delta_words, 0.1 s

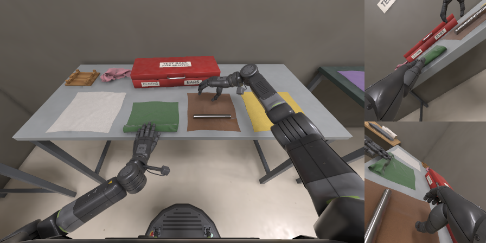R 130 469 566, -33 94 11, -88 -34 32, 62, tips 15 8 124, 21 85 126, 4 85 125, -13 86 121, -27 88 109. L -144 569 320, 0 88 47, 0 47 -88, 30, tips 55 -104 75, 27 -144 97, 4 -154 102, -18 -145 97, -39 -120 88. Base. Head 0 49. Camera 1396, 0 77 64, 100 0 0

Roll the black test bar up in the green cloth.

R right 0 open 1t500500500i500500500m500500500r500500500l500500500 L down 1 away 7 tipaway 0 close 1t500500500i501499497m501500500r500500500l500498497 B500500500
